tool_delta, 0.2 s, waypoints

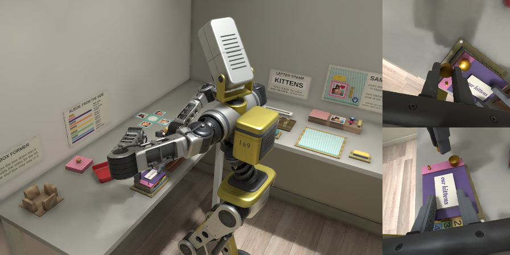R -135 948 1252, -41 57 -71, -87 0 50, 34. L -197 927 1159, 0 100 -1, 14 0 99, 21. Base. Camera 1007, 1 50 86, 100 -3 0

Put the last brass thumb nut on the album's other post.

R500500500500500499496 L497504502500500498498 B500500500
